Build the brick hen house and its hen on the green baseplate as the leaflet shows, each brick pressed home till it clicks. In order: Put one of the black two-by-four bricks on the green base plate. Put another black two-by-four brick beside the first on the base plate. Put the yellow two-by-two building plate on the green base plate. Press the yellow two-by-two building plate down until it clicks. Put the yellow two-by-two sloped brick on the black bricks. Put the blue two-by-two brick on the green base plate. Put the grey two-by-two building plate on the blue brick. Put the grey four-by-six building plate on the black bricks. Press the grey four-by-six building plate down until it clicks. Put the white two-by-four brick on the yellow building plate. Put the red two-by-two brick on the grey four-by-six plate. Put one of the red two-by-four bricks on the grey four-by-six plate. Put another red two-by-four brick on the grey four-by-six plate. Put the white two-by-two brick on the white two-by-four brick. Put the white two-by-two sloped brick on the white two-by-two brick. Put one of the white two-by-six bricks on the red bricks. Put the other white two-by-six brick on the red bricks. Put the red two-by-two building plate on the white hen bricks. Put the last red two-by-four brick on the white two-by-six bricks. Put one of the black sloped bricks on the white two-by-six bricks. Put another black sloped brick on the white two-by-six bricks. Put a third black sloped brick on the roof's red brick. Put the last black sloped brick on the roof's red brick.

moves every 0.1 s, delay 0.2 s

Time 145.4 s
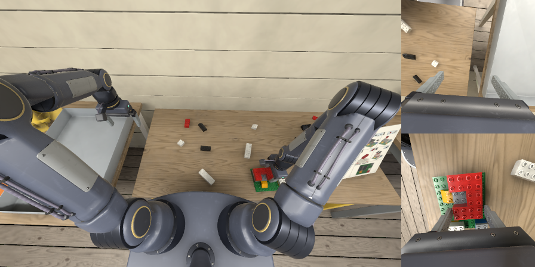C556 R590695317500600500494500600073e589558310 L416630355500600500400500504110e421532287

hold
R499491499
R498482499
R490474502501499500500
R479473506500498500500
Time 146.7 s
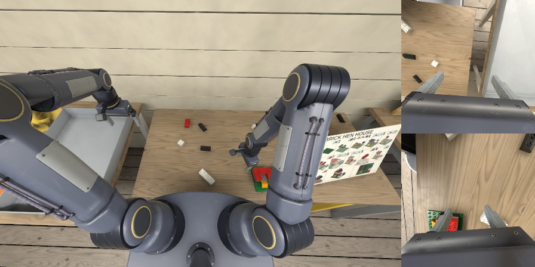C556 R549685332501600500469500595073e553549316 L416630355500600500400500504110e421532287

R439505527501484501500
R440505527501485501500
R440505527500485500500
R441505527500485500500
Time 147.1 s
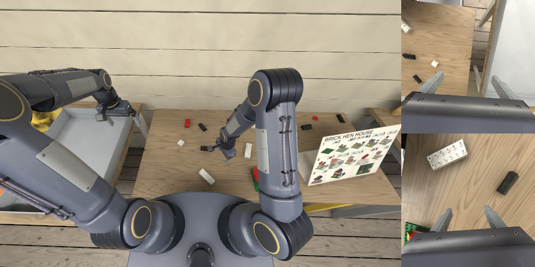C556 R527687342500600500451500587073e540553319 L416630355500600500400500504110e421532287

R442505528500484501500e476523509
R442504529501485501500e478526510
R443504528501486501500
R441505529501487500500
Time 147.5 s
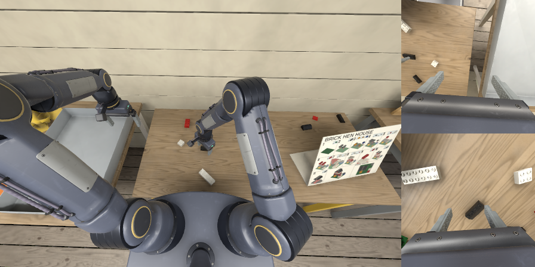C556 R502689355500600500432501574073e527561322 L416630355500600500400500504110e421532287

R443505527500490500500
R448504525500493501500
R461502519
R476501512
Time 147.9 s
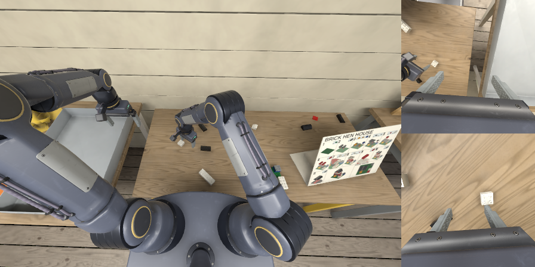C556 R476691368501600499421501561073e513579326 L416630355500600500400500504110e422532287

R490500505
hold
hold
R501498500
